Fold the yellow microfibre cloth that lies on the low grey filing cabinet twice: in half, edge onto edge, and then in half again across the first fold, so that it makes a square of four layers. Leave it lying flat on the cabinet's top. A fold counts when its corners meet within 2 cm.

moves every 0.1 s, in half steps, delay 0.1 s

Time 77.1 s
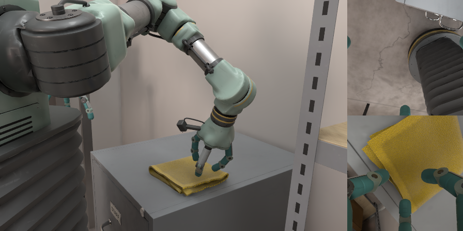C515 R523578428478592532545481587048t500468647i528516647m472516647e489478436 L418556473500600500598500478142t500582647i571459647m429459647e348490465

R504508492
R502508493503500501500
hold
hold
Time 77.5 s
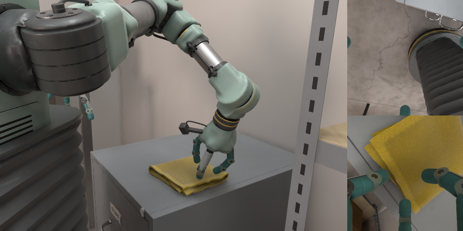C515 R523580428477592533545480587049t500468647i528517647m472516647e492479435 L418556473500600500598500478142t500582647i571459647m429459647e348490465

hold
hold
R487502494502498499500t500503499i497498499m503498499
R479506489504498501500t500511497i488493496m513493496
R469512486504496501500t500503499i497498499m503498499
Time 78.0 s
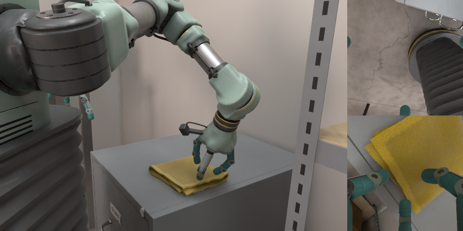C515 R523580427477591533545480587048t500468647i528516646m472516646e493480435 L418556473500600500598500478142t500582647i571459647m429459647e348490465

R469518486506494500500t500510497i487493496m513493496
R472526487506492500500t500496502i504502502m496502502
R477532489508492499500
R482534492506492500500
